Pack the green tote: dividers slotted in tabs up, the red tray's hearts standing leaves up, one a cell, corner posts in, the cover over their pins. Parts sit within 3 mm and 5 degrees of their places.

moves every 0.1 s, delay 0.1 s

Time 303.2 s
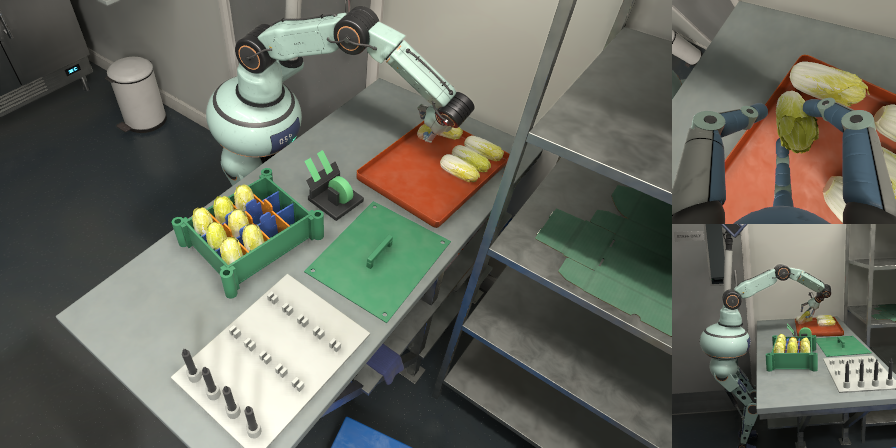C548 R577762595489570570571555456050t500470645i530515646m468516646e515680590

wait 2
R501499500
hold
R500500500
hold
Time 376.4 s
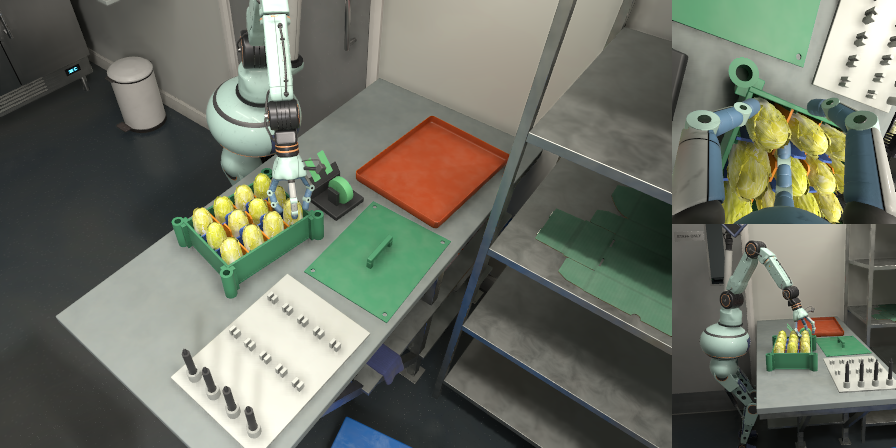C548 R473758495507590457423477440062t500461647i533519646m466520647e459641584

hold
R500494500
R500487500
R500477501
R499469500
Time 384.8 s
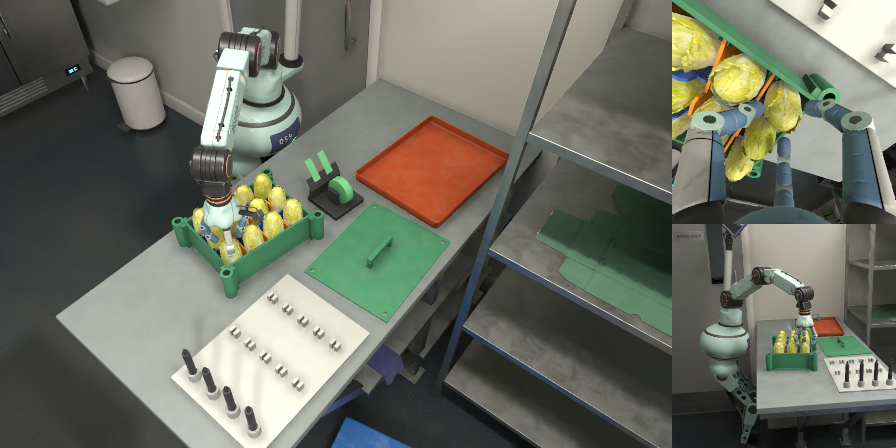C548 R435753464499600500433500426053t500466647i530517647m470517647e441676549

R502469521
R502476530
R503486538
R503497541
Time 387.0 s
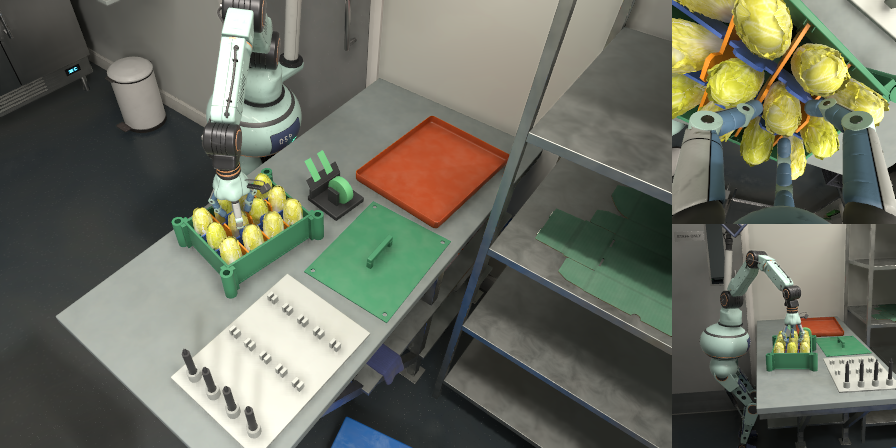C548 R437756488499600500433500426056t500464647i531517647m469518647e445654565

hold
hold
Rt500506500i495497500m504497500
hold
Rt500506500i494497500m504497500
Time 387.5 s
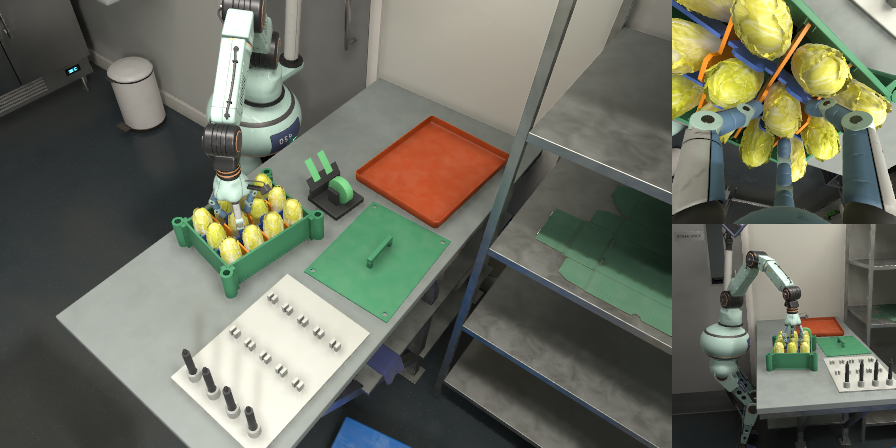C548 R436757488499600500433500426054t500465647i530517647m469518647e445654565

Rt500506500i494497500m505498500
Rt500501500i494497500m501500500
Ri497499500
Rt500505498i495497498m505496498
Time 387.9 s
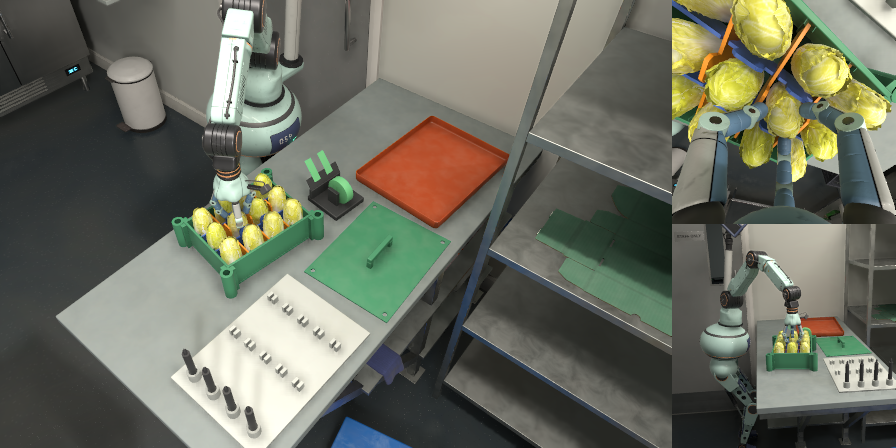C548 R437757488499600500433500426044t500470647i525514647m473516647e445654565

Rt500507498m507496498
Rt500507498i494497497m508495498
hold
Rm506495498
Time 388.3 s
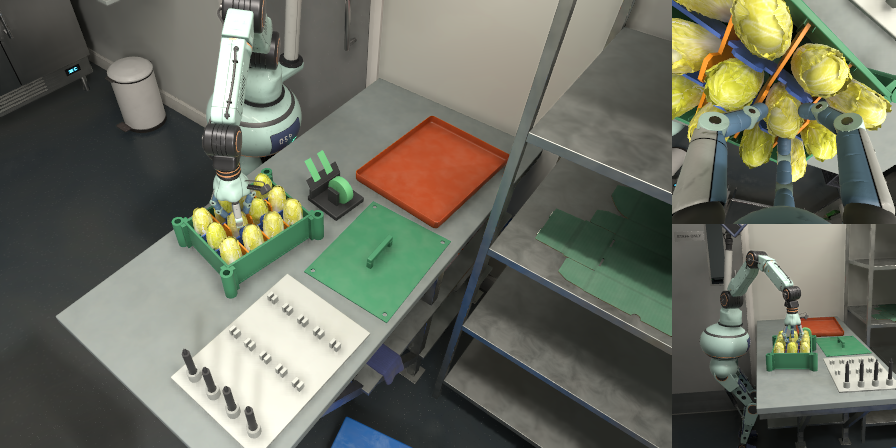C548 R436757488499600500433500426042t500471647i524514647m473516647e445654565

hold
hold
R500498500
R500497500
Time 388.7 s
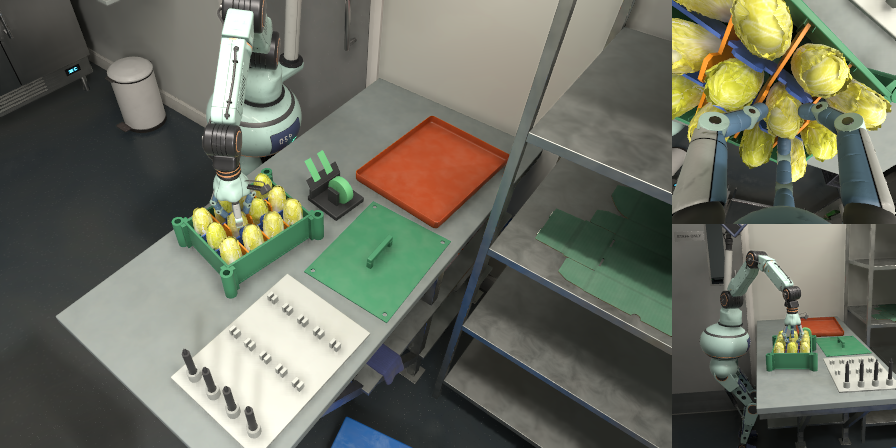C548 R437757488499600500433500426042t500471647i523514647m473516647e445654565

R499497500
R499497500
R499499500
R499500500
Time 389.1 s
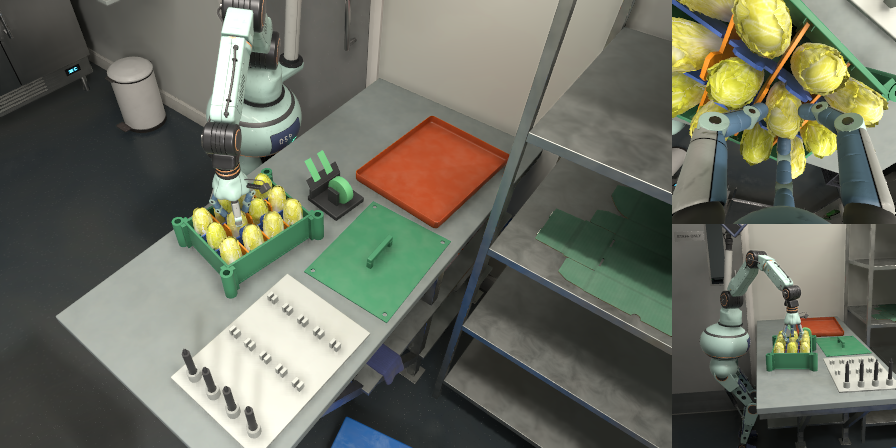C548 R436756488499600500433500426042t500471647i523514647m473516647e445654565

R499502500
R500502500
R500502500
R500501500t500504499i496497499m505496499
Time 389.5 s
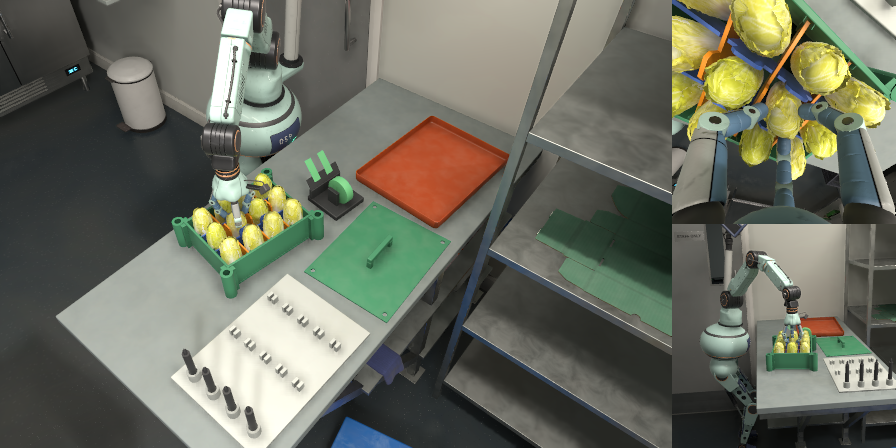C548 R436756488499600500433500426042t500471647i523514647m473516647e445654565

R500501500t500501500i499499500m502499500
Rt500499500i501501500m499501500
Rt500497500i503502500m497502500
Rt500495500i504503500m495502500
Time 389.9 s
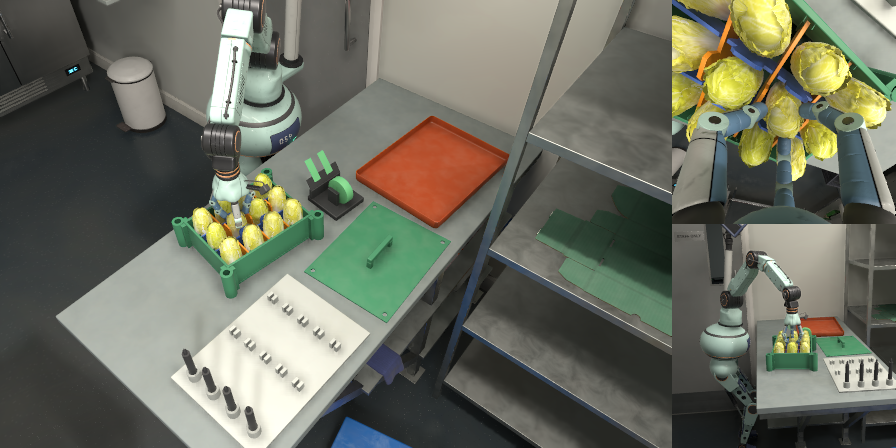C548 R436757488499600500433500426045t500470647i525514647m472516647e445654565

Rt500495500i506503500
Rt500497499m499500499
Ri502501499
Rt500501500
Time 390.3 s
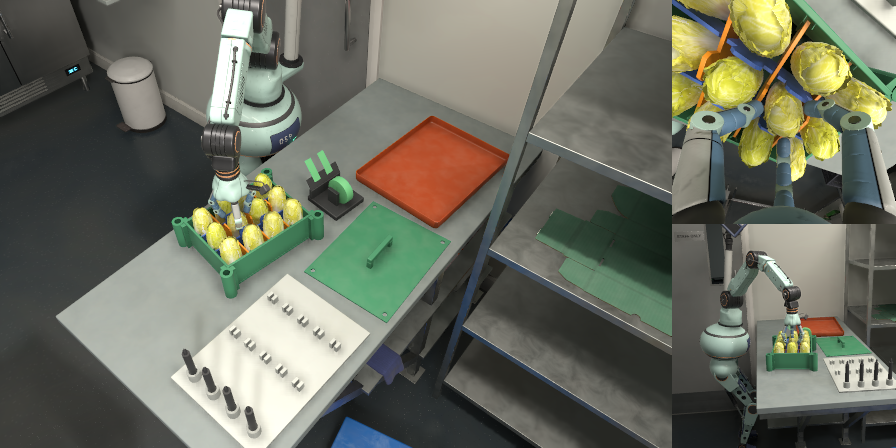C548 R436757488499600500433500426054t500465646i530517647m469518647e445654565

Rm501500500
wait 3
R500495500
R500488500
R501478501
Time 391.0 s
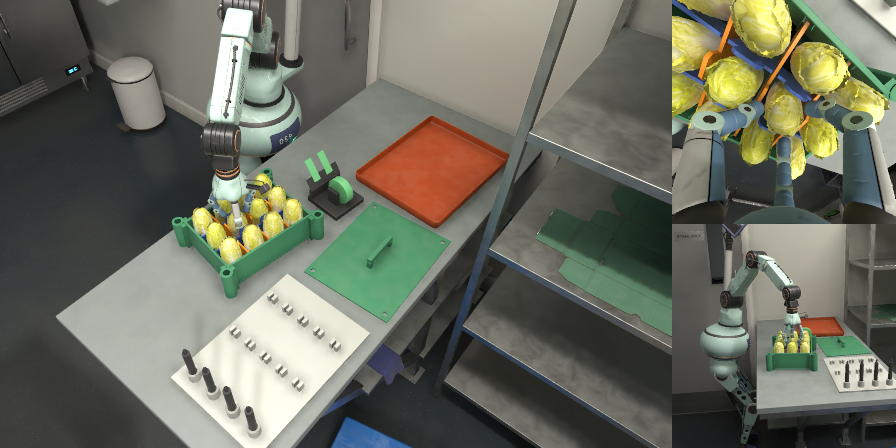C548 R436756488499600500433500426053t500466647i530517646m470517647e445654565

R504470502t500506500i496498501m505497500
R512466504i491495501m509495500
R521467508500499500500t500506499m506497500
R531474512t500506500i495497500m504497500
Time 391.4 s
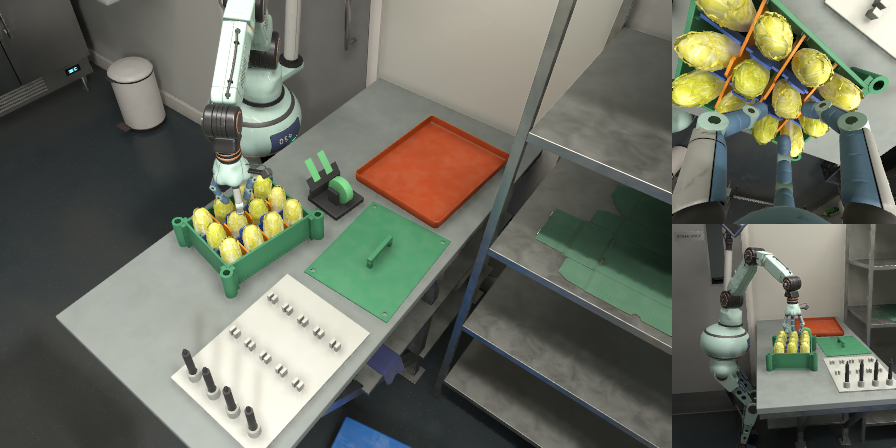C548 R440742489499600500433499426042t500471647i525514647m475514647e446650570

R539481515501499500500t500503499i497498498m502498499
R544487516t500505499i495497498m506496498
R545492517500499499500t500501499i497498499m502499499
R545494518500499499500t500504499i495497499m505498499
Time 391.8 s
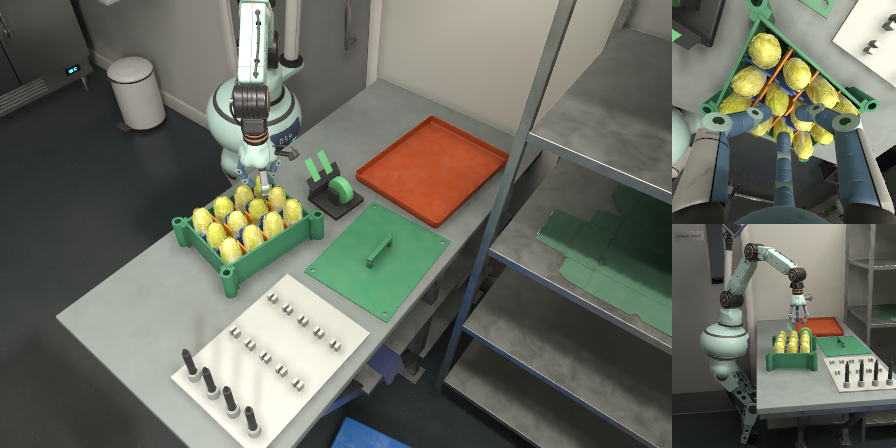C548 R457735496499600500434499425030t500476646i519511646m480511645e452644577

R547495519t500498501i502501501m498501501
R547498519500499500500t500502500i498499500m502499500
R546499518500498500500t500499501i504502501m498501501
R546500519
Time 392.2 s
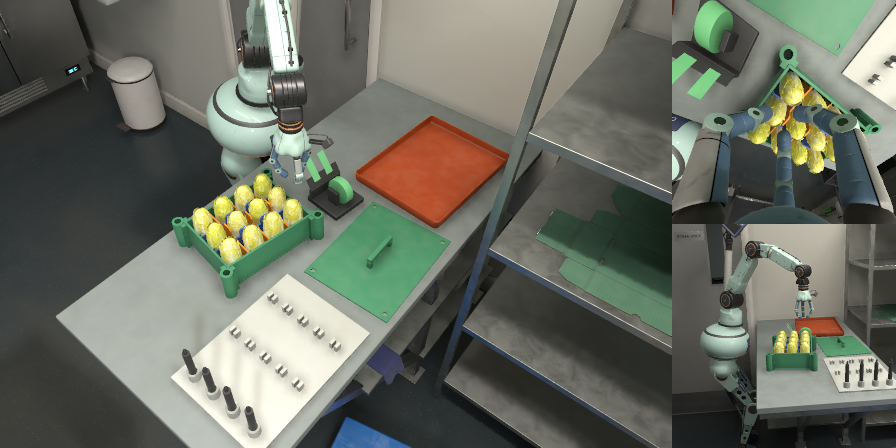C548 R477733504499600500435499424028t500477646i518510646m481511646e459641583

R547500520501499499500i503502501
R546501519501499499500
R546501519500498499500
R545502520
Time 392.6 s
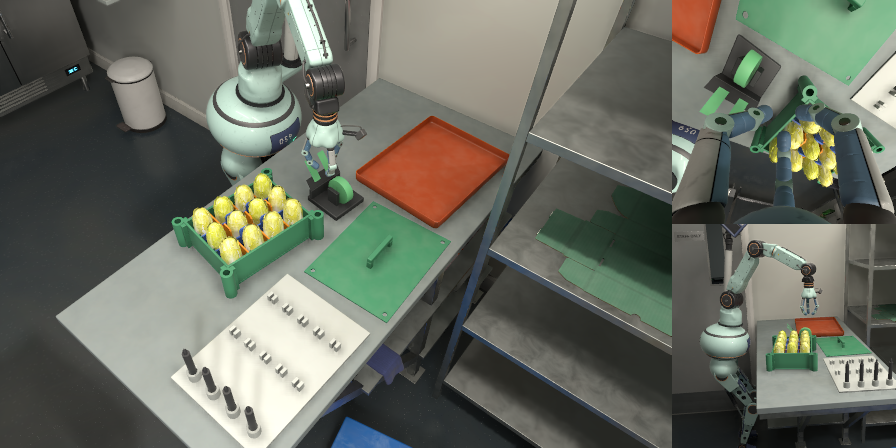C548 R497733512499600500437500423031t500476647i521512647m480512646e466640587

R545502521
R545503522500499500500
R544503523
R539502523501499499500
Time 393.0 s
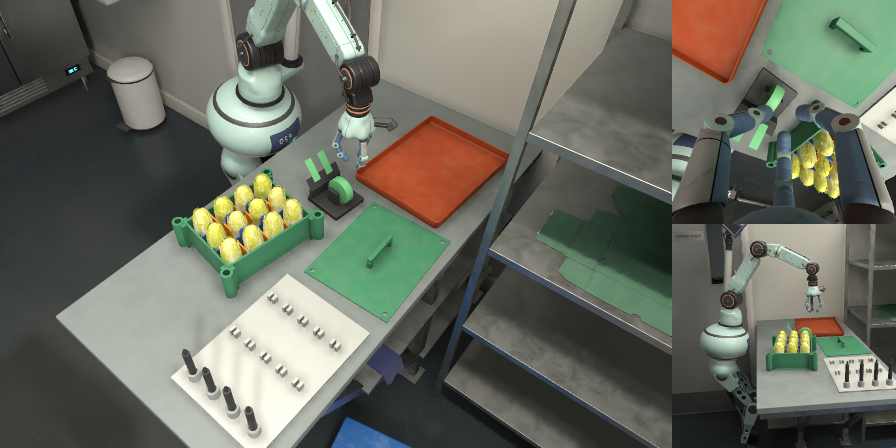C548 R514734521499600500438499422032t500476647i521512647m480512646e472641590

R535502522
R525501517500499499500
R515501511
R507500505
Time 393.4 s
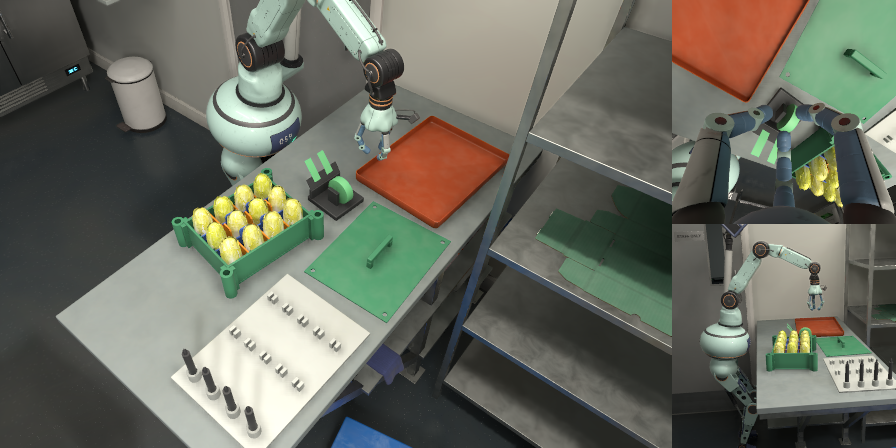C548 R530735530499600500439499421032t500476647i521512647m480512646e478642593

hold
hold
hold
hold
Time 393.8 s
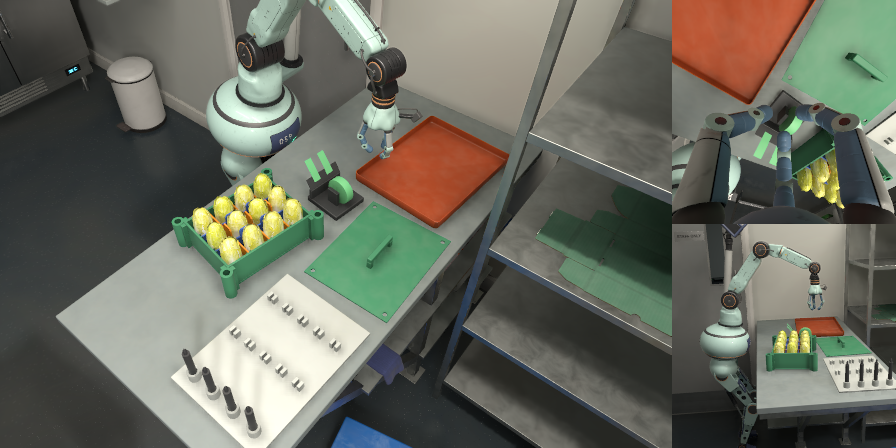C548 R531735531500600500439500421032t500476647i521512647m480512646e478642593

B500499500
B500497500
B500495500
B500494500
B500492500
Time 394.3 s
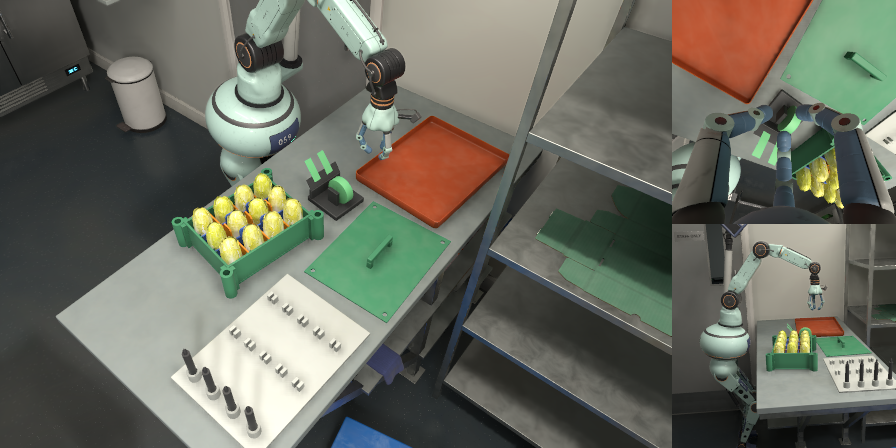C548 R530735530500600500439500421032t500476647i521512647m480512646e477642592

B500490500
B500488500
B500486500
B500484500
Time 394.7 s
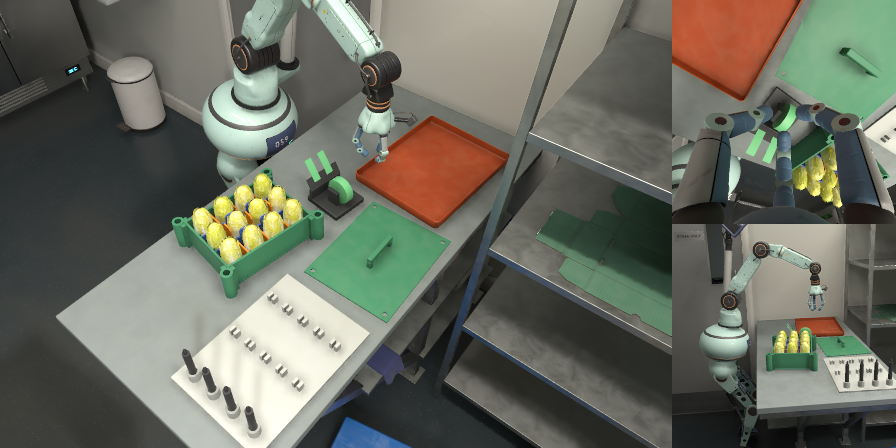C548 R527735526500600500439500421032t500476647i521512647m480512646e475642589

B500482500
B500481500
B500479500
B500477500
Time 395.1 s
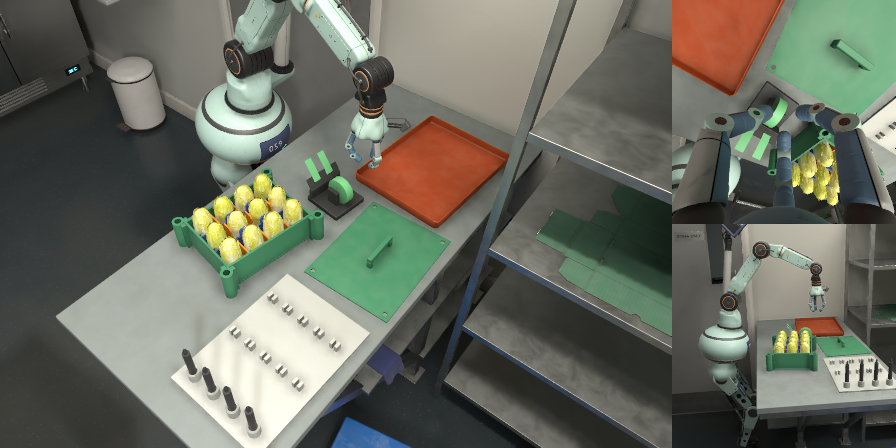C548 R523735521500600500439500421032t500476647i521512647m480512646e470642583

B499476500
B499475500
B500473501
B500472501
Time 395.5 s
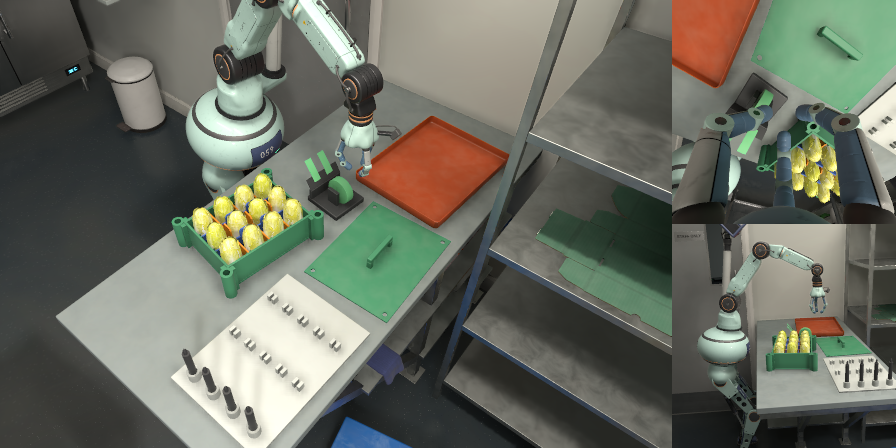C548 R516735513500600500439500421032t500476647i521512647m480512646e463642575

B500470500
B500468500
B500467500
B500467500
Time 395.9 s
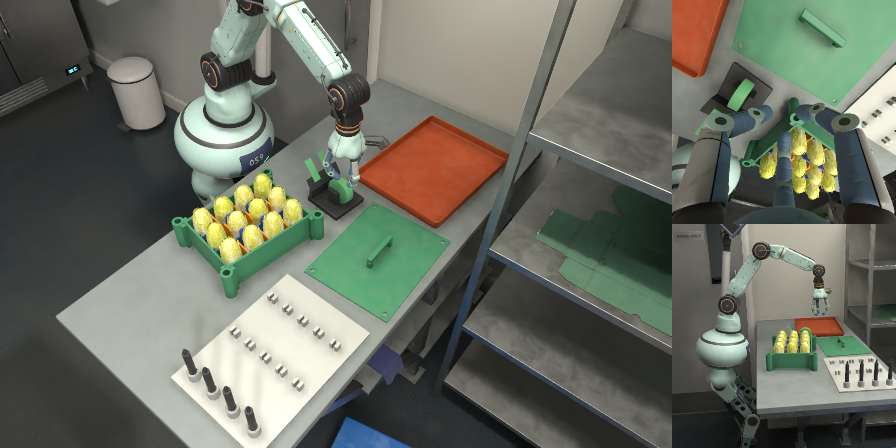C548 R507735502500600500439500420032t500476647i521512647m480512646e455642565

B500466500
B500465500
B499463500
B499462500
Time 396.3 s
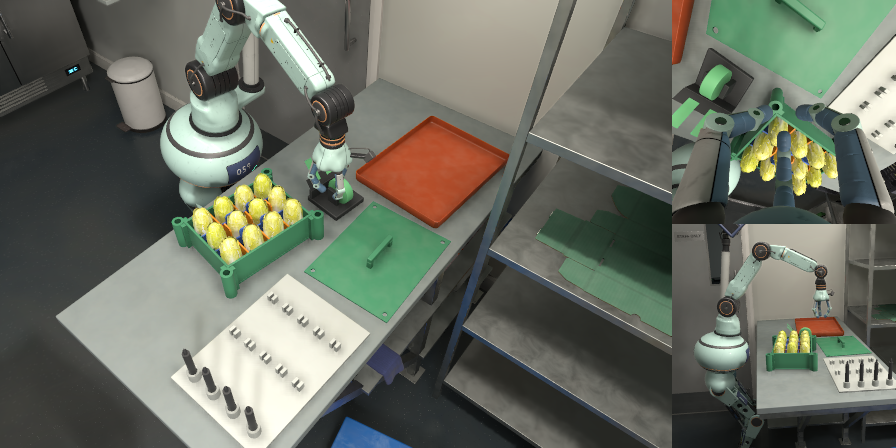C548 R498735490500600500439500421032t500476647i521512647m480512646e446642554

B500462500
B500461500
B500461501
B500460501
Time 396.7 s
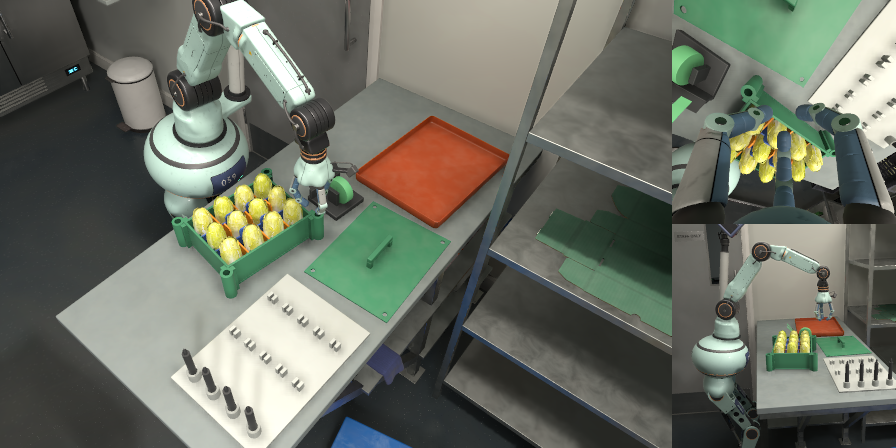C548 R487735477500600500439500420032t500476647i521512647m480512646e436642541

B500460500
B500459500
B499459500
B499459500
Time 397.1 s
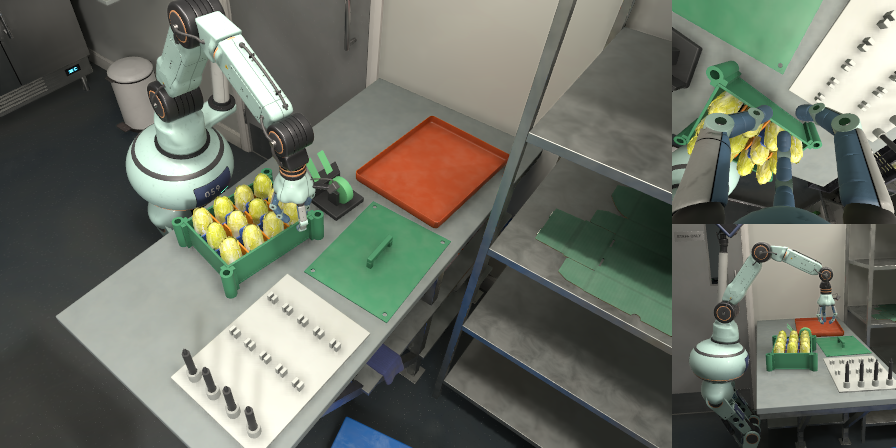C548 R478735466500600500439500420032t500476647i521512647m480512646e425642528

B500459500
B500458500
B500459500
B500460500
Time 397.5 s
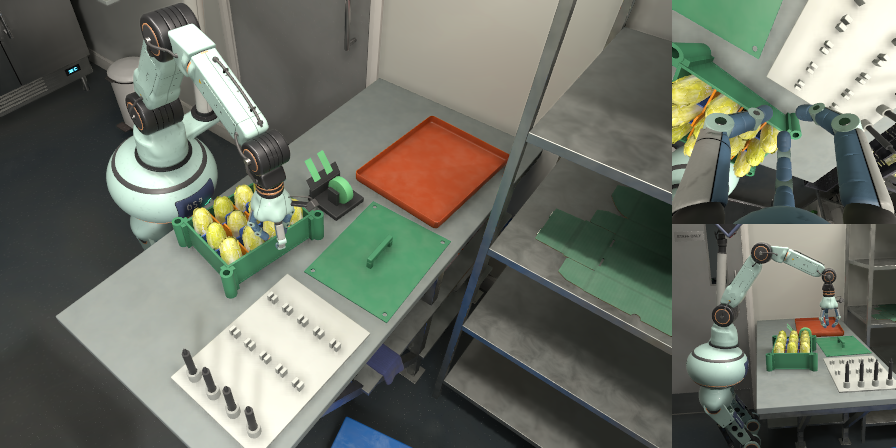C548 R466735452500600500439500420032t500476647i521512647m480512646e413642514

B500460501
B500459501
B499460500
B499461500
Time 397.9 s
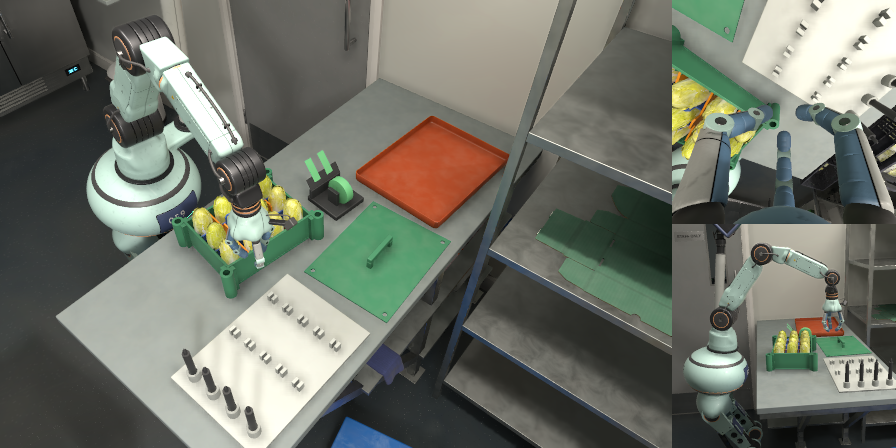C548 R455735438500600500440500420032t500476647i521512647m480512646e402642500

R500500501 B500462500
B500462500
B500463500
B500465500
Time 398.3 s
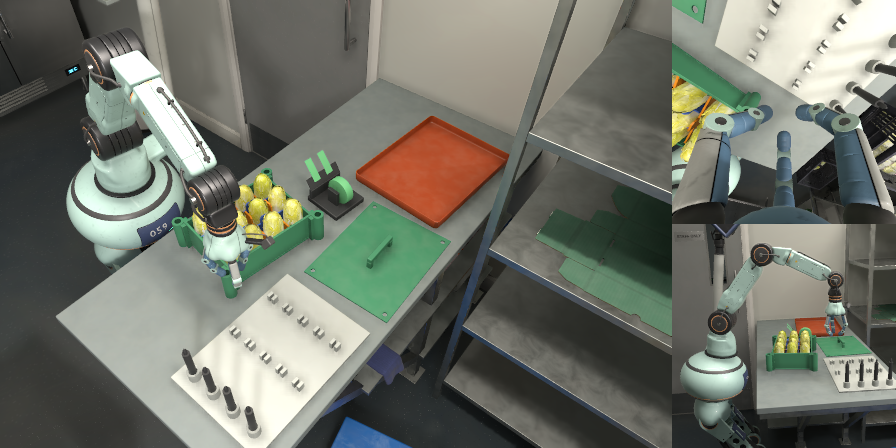C548 R443735424500600500440500420032t500476647i521512647m480512646e392642487

B500465500
B500466500
B500467500
B499467500
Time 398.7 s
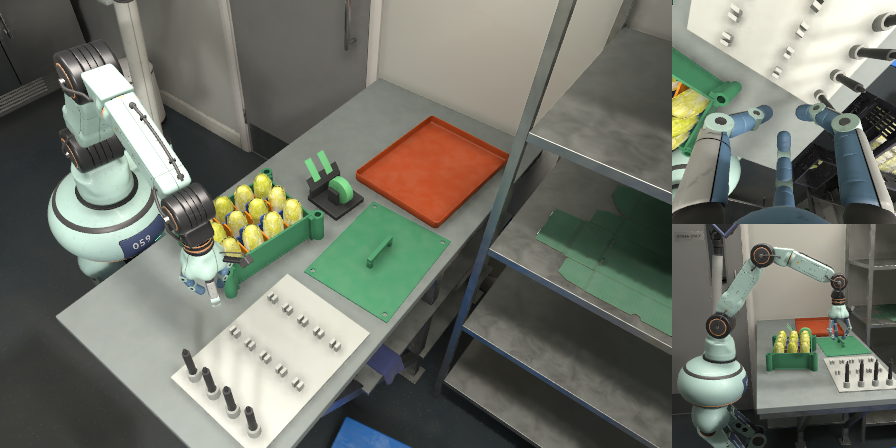C548 R434735412500600500440500420032t500476647i521512647m480512646e382642475

B499470501
B500471501
B500472500
B500474500
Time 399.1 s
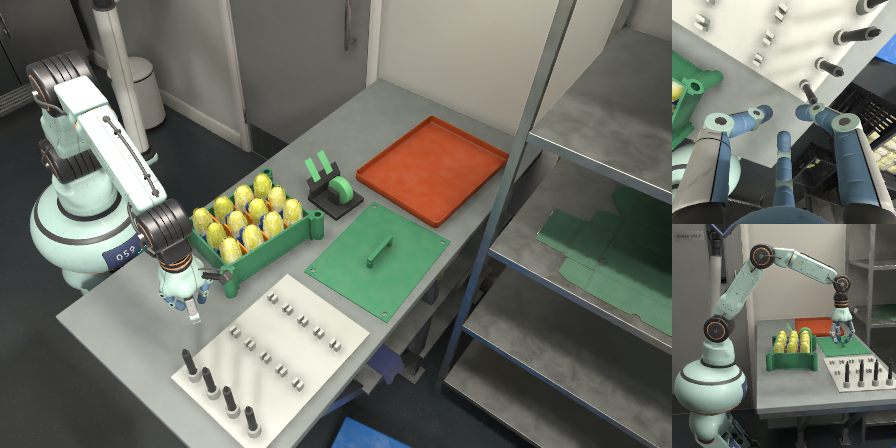C548 R426735403500600500440500420032t500476647i521512647m480512646e374642465

B500475500
B500476500
B500478500
B500479500
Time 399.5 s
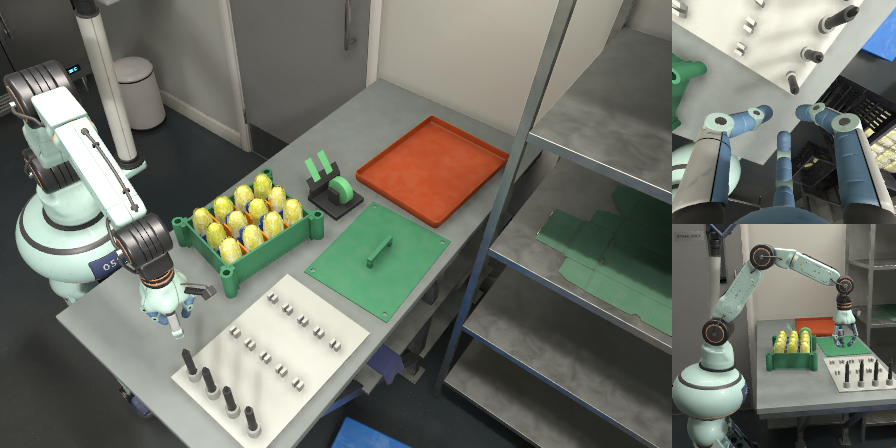C548 R419735394500600500440500420032t500476647i521512647m480512646e367642456

B500481500
B500483500
B500485500
B500487500
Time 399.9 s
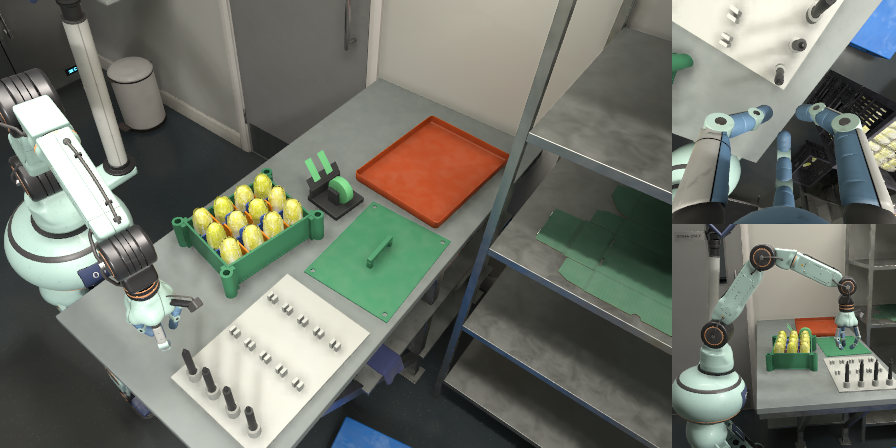C548 R414735387500600500440500420032t500476647i521512647m480512646e361642450

B500489500
B500490500
B500492500
B500494500
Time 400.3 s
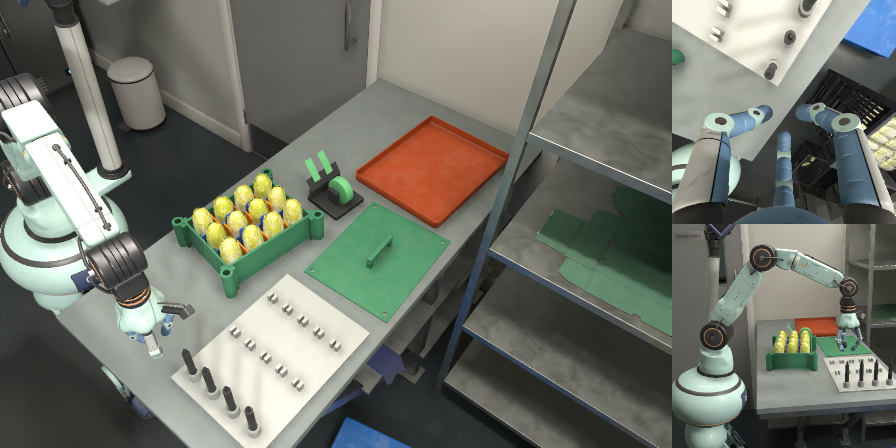C548 R411735384500600500440500420032t500476647i521512647m480512646e358642446

B500496500
hold
hold
hold
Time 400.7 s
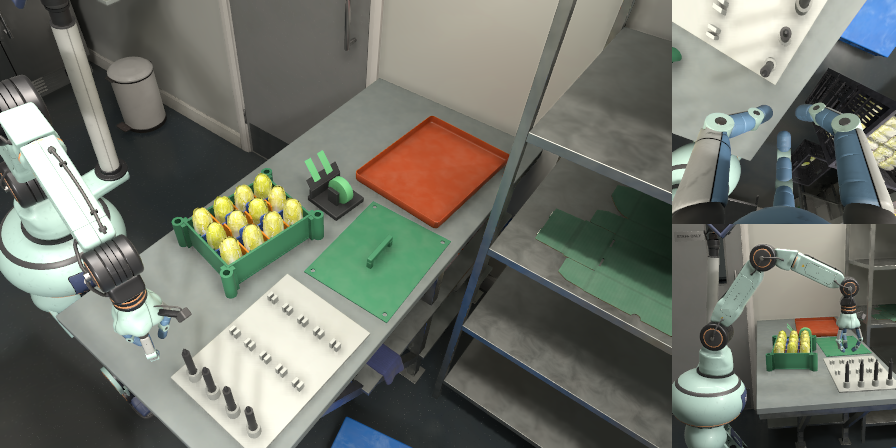C548 R410735383500600500440500420032t500476647i521512647m480512646e357642444

R504500503
R508500505
R515502509
R520506513
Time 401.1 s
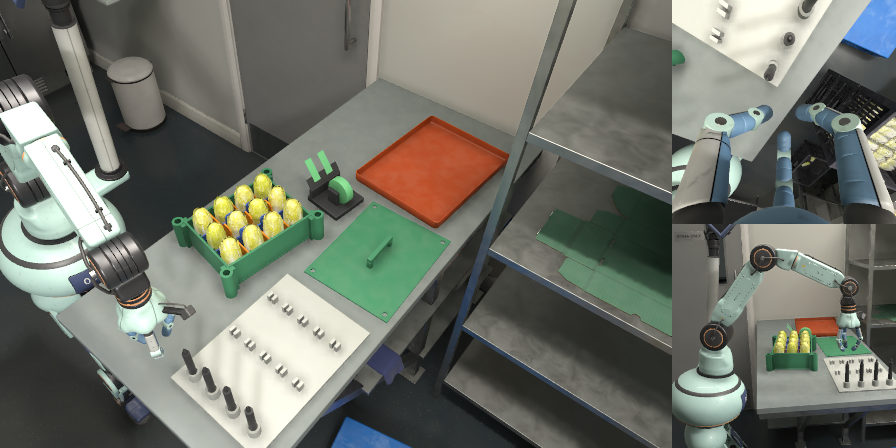C548 R413735384500600500440500420032t500476647i521512647m480512646e358642445

R519514512
R514521509
R508523505
R504520503
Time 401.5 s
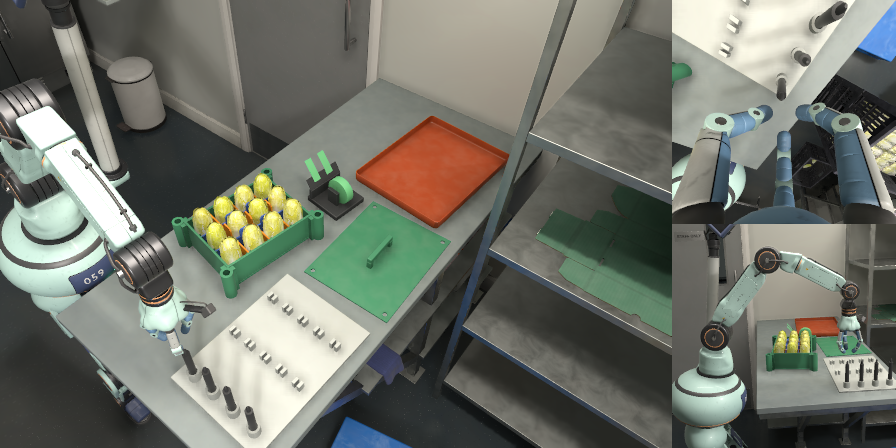C548 R420742389500600500440500420032t500476647i521512647m480512646e362645445

R501513501
R500506500
hold
hold
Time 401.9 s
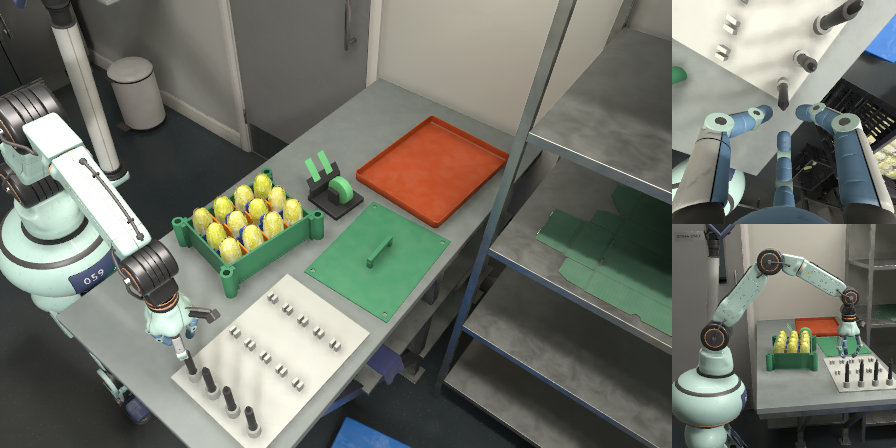C548 R420747389500600500440500420032t500476647i521512647m480512646e364646443

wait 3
R500503500
R501507500
R502513501
R502517501
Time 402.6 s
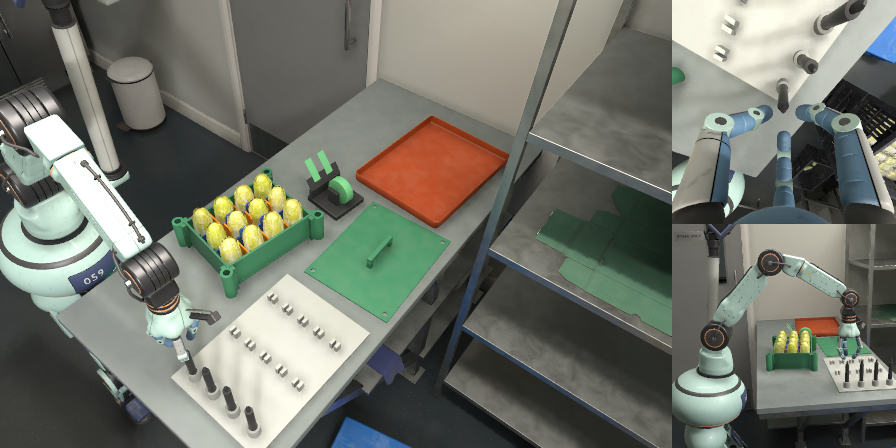C548 R420748389500600500440500420032t500476647i521512647m480512646e364647443

R501520500
R500521500
R500520500
R500516500t500505500i495497500m504498500
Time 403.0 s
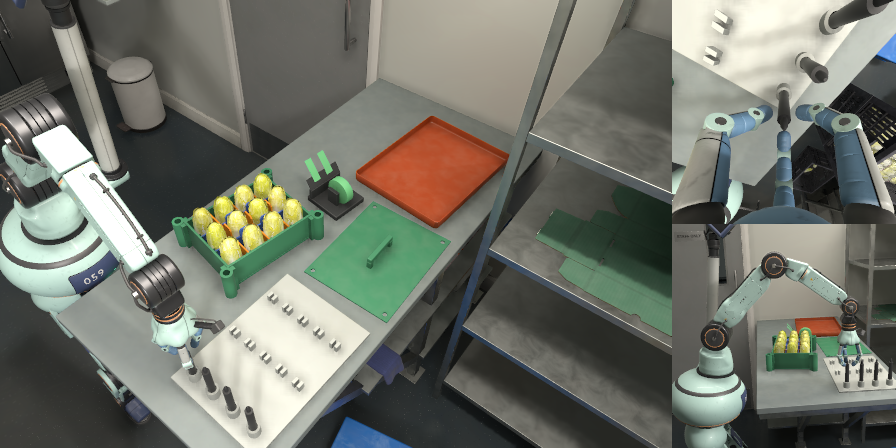C548 R421758389500600500440500420032t500476647i521512647m480512646e367650441

R500511500
R500506500t500505500
Rt500505500i495497500m504498500
Rt500505500i495497500m504498500
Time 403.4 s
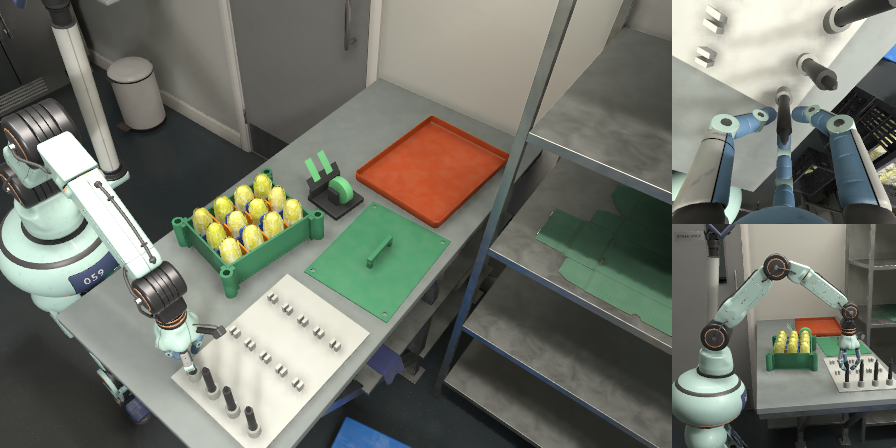C548 R421762389500600500440500420023t500481647i517510647m483510646e368651440

Rt500505500i495497500m504498500
Rt500505500i495497500m504498500
Rt500503499i496497498m503498499
Rt500508495i488493492m511493493
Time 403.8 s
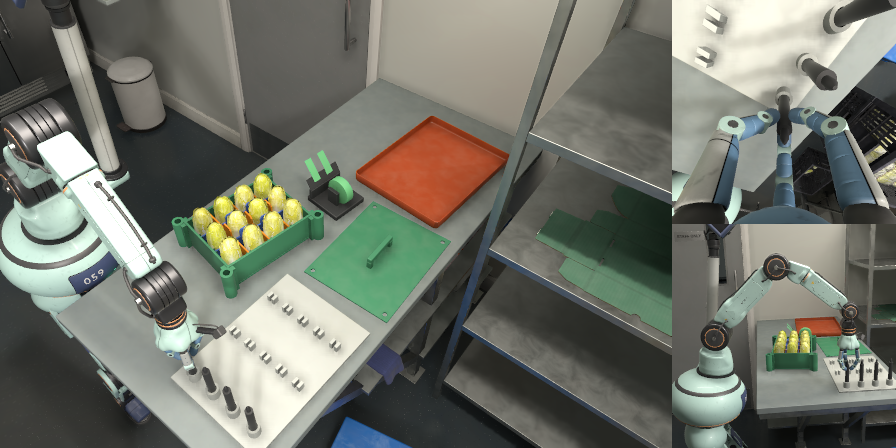C548 R421762389500600500440500420015t500486647i513507648m486509647e368651440

R500499500t500514492i481489487m518489488
R500495500t500516491i480489486m520489487
R500488500i481490487m519489488
R500477503499501499500t500515492
